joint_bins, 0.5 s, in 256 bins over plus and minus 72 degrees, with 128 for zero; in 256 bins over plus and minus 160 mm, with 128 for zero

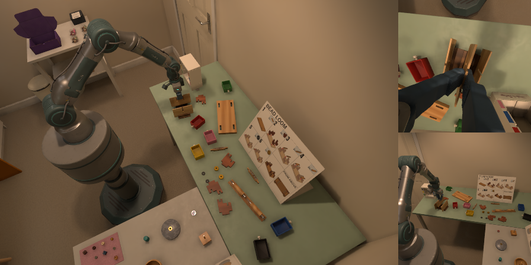R joints 21 48 96 -1 35 18, 579 -212 124, 1 -1 -100, 62 78 -1, 3. Torso joints 264. Base. Camera -55 -995 1164, 39 41 -82, 61 -78 -10

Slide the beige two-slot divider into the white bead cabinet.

128 121 128 128 136 128 0 128 128 128 128
